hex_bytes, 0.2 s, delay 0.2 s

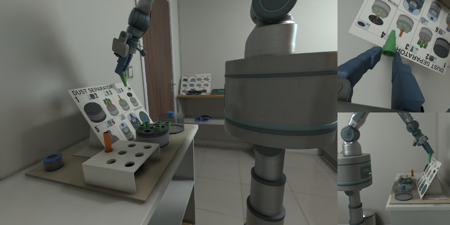R -243 -18 846, -51 85 15, -16 8 -98, 30. Base. Camera 1177, -1 23 97, 100 6 0

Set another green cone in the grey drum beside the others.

9B598B8178927E38D5B9D800800800
